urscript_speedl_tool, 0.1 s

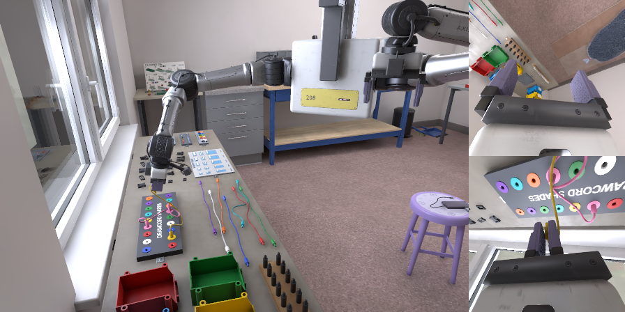R -305 503 976, -26 95 17, 15 22 -96, 10. L 367 152 706, 0 100 0, 87 0 -49, 94. Base. Camera 634, -1 37 93, 100 4 0

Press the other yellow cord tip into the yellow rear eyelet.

speedl(in_tool([-0.056, 0.112, 0.051, -0.20, -0.32, 0.60]), a=5) # right
rq_move(255) # right
speedl(in_tool([0.000, 0.000, 0.000, 0.00, 0.00, 0.00]), a=5) # left
rq_move(0) # left
set_base([0.000, 0.000, 0.00])
